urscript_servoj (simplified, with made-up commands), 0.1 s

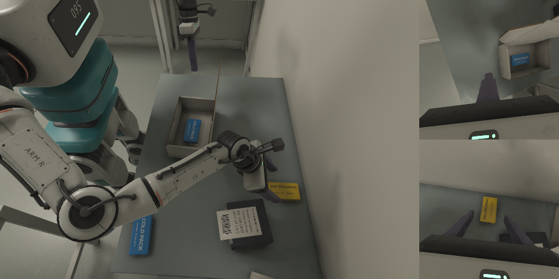R joints 64 41 -76 80 46 -58 48, 668 -270 74, 57 -2 -82, -3 -100 0, 90. L joints 75 64 -82 122 -92 71 -129, 396 185 138, 7 -32 -95, -10 -95 31, 0. Torso joints 406. Base. Camera 474 -518 703, -1 54 -84, 100 3 0
right: servoj([1.1195, 0.7210, -1.3251, 1.3988, 0.8069, -1.0068, 0.8366])
right: rq_move(77)
left: servoj([1.3057, 1.1086, -1.4314, 2.1256, -1.6082, 1.2396, -2.2451])
left: rq_move(255)
set_torso([0.406])
set_base([0.000, 0.000, 0.0000])

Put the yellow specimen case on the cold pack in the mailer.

right: servoj([1.1104, 0.6845, -1.3277, 1.3256, 0.8116, -0.9681, 0.8022])
left: servoj([1.3054, 1.1077, -1.4314, 2.1228, -1.6072, 1.2397, -2.2469])
set_base([0.000, 0.000, 0.0001])
